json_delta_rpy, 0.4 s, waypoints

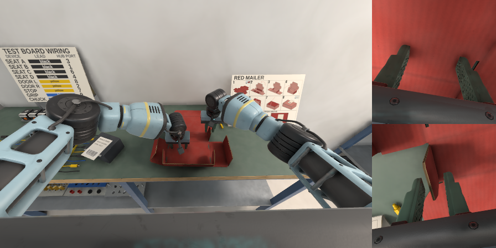R 585 -142 60, 5 0 -100, 4 100 0, 27. L 509 27 16, 18 -1 -98, 4 100 0, 63. Base. Head -1 45. Camera 99 -1 589, 71 -2 -70, -2 -100 0

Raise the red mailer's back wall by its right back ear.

{"right": {"position": {"x": 2.1, "y": -0.3, "z": -2.1}, "rotation": {"roll": 0.5, "pitch": 0.2, "yaw": 0.0}, "grip": 0.19}, "left": {"position": {"x": -2.0, "y": 0.4, "z": -20.0}, "rotation": {"roll": -0.5, "pitch": 0.6, "yaw": 0.0}, "grip": 0.54}, "base": {"forward": 0.2, "left": 0.0, "turn_left": 0.0}, "head": {"pan": -0.1, "tilt": 0.0}}
